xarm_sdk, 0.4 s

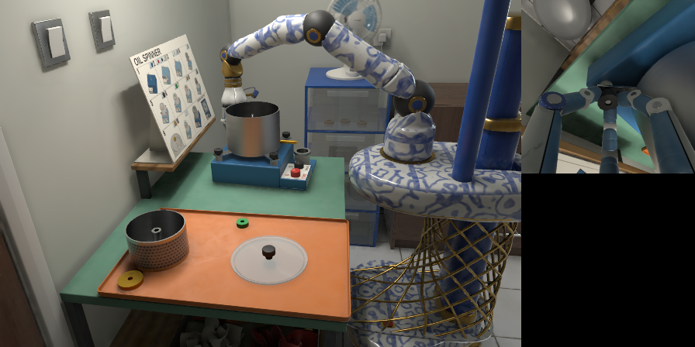R 614 -95 108, -4 14 -99, -30 94 14, 19, tips 0 -18 145, 9 15 145, -13 11 146. Base. Camera 279 1200 594, 17 -88 -44, -98 -18 -4
arm.set_servo_cartesian([614.2, -94.9, 107.8, 171.8, 0.4, -162.3])
arm.set_gripper_position(111)
arm.move_thumb(0.0, -17.6, 145.4)
arm.move_index(8.6, 15.1, 145.5)
arm.move_middle(-13.1, 10.8, 146.3)
base.move(0.0, 0.0, 0.0)

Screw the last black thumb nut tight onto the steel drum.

arm.set_servo_cartesian([614.7, -93.3, 108.6, 171.8, -0.1, -161.9])
arm.set_gripper_position(66)
arm.move_thumb(0.0, -18.8, 145.4)
arm.move_index(9.0, 15.6, 145.6)
arm.move_middle(-13.9, 10.8, 146.3)
